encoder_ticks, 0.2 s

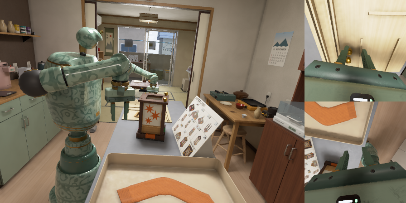R joints 118 75 -96 105 -127 129 43, 420 -418 1120, 0 0 -100, -86 -51 0, 40. L joints 102 68 -118 66 -100 82 -124, 473 567 918, 1 -2 -100, -100 10 -1, 40. Torso joints 345. Base. Camera 599 -1066 1405, -7 95 -30, 99 10 7
3388,2902,958,3241,603,3513,2542,40,3205,2822,700,2801,908,2976,638,40,345,0,0,2048

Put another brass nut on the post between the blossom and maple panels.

3386,2901,957,3236,603,3511,2539,40,3205,2820,700,2801,907,2977,640,40,345,-5,34,2028
